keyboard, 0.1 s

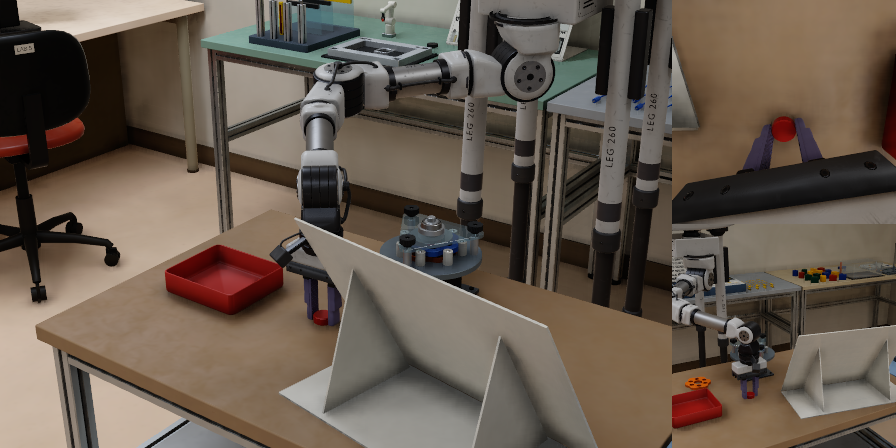R -32 797 1451, 0 100 0, -83 1 56, 31. Base. Camera 1591, -1 40 92, 100 1 0

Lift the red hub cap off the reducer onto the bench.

> z14
